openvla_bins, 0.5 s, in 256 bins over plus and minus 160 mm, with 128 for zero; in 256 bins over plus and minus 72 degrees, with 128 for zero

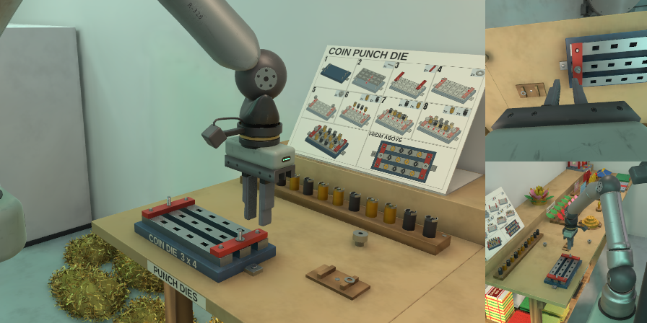R 24 86 767, -1 96 29, -69 -22 69, 23. Base. Camera 405, 1 -96 -29

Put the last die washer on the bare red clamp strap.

205 149 101 128 128 128 53 128 128 128
